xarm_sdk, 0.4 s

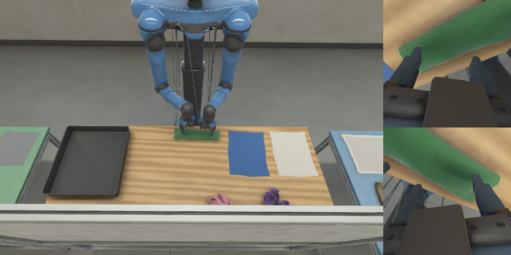R 327 -39 67, 0 0 -100, 62 -78 0, 81. L 340 96 67, 0 0 -100, -64 -77 0, 80. Base. Camera 1092 -19 1278, -54 1 -84, 0 100 1
right.set_servo_cartesian([327.2, -39.0, 67.0, -179.9, 0.2, 38.6])
right.set_gripper_position(728)
left.set_servo_cartesian([340.4, 95.6, 66.8, -179.9, 0.1, -39.8])
left.set_gripper_position(727)
base.move(0.0, 0.0, 0.0)

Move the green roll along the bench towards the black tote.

right.set_servo_cartesian([331.5, -39.0, 66.7, -179.8, 0.3, 53.5])
right.set_gripper_position(765)
left.set_servo_cartesian([344.1, 95.6, 67.1, -180.0, 0.1, -54.5])
left.set_gripper_position(763)
base.move(-0.1, -0.1, 0.0)
